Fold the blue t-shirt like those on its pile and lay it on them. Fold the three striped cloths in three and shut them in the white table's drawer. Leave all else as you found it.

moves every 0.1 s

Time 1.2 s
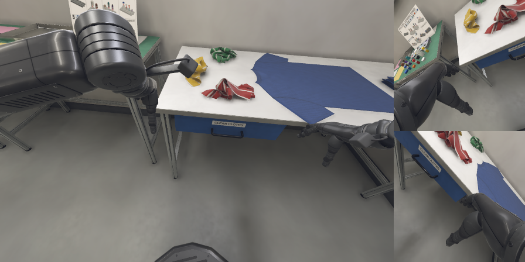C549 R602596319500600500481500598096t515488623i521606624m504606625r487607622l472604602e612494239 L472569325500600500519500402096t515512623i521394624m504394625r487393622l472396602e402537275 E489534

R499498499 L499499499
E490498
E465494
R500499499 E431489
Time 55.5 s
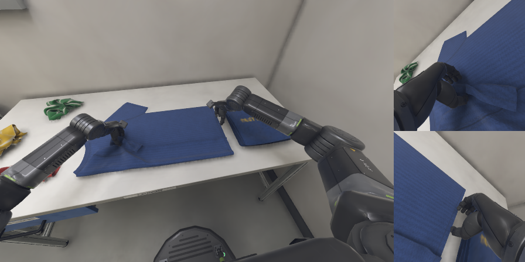C548 R529626383500600500480500598047t515515624i521577625m504578625r488578621l473580609e595581308 L408636358500600500520500402047t515485624i521423626m504422625r488421622l472420609e382588260 E488545

L497499513
L496500512
L496499513
L496499513
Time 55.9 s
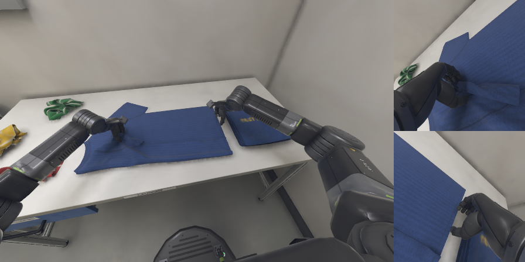C548 R529626383500600500480500598047t515515624i521577625m504578625r488578621l473580609e595581308 L406637364500600500520500402047t515485624i521423626m504422625r488421622l472420609e385588264 E488545

L496499513500501500500
L495499512500502500500t499499500
L496498513501503500500
L495499513501503501500
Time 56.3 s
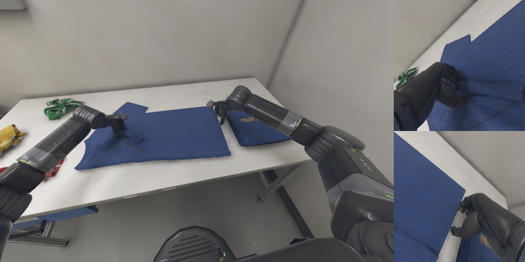C548 R529626383500600500480500598047t515515624i521577625m504578625r488578621l473580609e595581308 L404637370500600500517500401047t515484624i521423626m504422625r488421622l472420609e388587268 E488545

L495499512500503501500t500499500
L495499512500503500500
L496499513500504500500
L496499513500504500500
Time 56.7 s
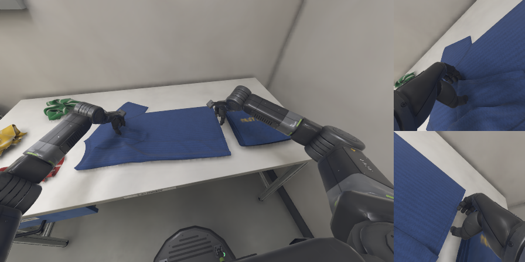C548 R529626383500600500480500598047t515515624i521577625m504578625r488578621l473580609e595581308 L402637376500600499511499401047t515484624i521423626m504422625r488421622l472420609e392586273 E488545

L495498513501503500500
L495499512501503500500
L496498512500503500500
L496489509500503500500
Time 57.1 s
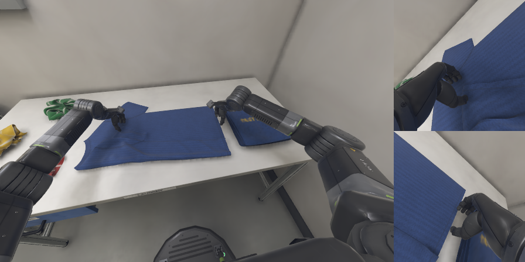C548 R530626383500600500480500598047t515515624i521577625m504578625r488578621l473580609e595581308 L400636381500600499507499400047t515484624i521423626m504422625r488421622l472420609e397584278 E488545

L498479506
L499474504501502500500
L500473504
L499477503500502500500
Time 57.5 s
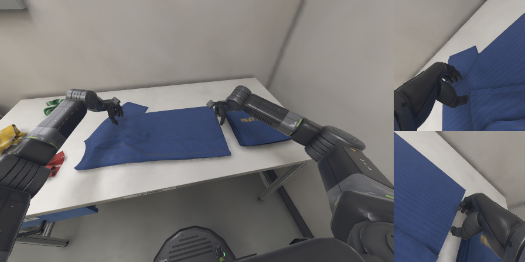C548 R530626383500600500480500598047t515515624i521577625m504578625r488578621l473580609e595581308 L399626384500600500504500400046t515484624i521423626m504422625r488421622l472420609e397579281 E488545

L500484502
L500491500
L500496499
R500498499
hold
